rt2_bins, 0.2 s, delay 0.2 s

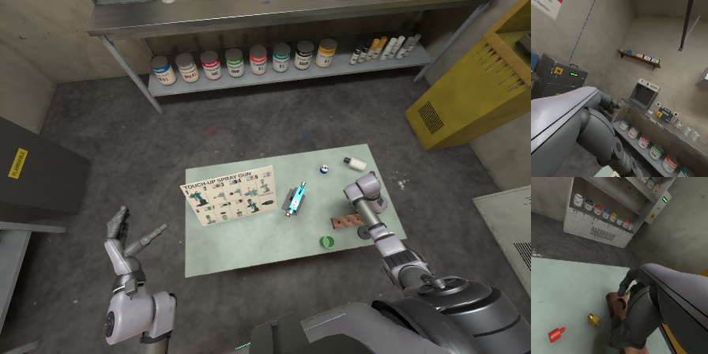R 237 -572 85, 1 -4 -100, -77 -64 2, 20, tips 15 22 109, 23 70 110, 5 43 75, -11 40 66, -27 38 60. L 383 286 451, 78 -52 -36, -61 -76 -22, 96, tips 15 12 123, 26 -105 124, 5 -106 125, -16 -106 122, -40 -102 103. Base. Head -18 69. Camera 213 -17 958, 34 -11 -93, -31 -95 0

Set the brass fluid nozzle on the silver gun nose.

0 131 128 108 129 131 125 203 128 128 128 128 128 128 128 128 128 128 128 128 128 128 128 128 128 128 128 128 128 0 128 128 128 128 128 128 128 128 128 128 128 128 128 128 128 128 128 128 128 128
